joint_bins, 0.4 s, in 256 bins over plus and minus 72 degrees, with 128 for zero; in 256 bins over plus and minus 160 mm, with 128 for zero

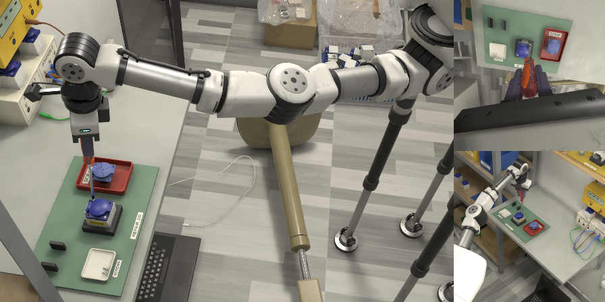R joints -14 99 73 34 -79 -100 165, 957 -32 257, 13 -2 -99, -7 -100 1, 22. Torso joints 678. Base. Camera 883 662 1066, -18 -59 -79, -96 29 0

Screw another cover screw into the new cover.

129 127 123 127 134 126 59 1 128 128 128 128
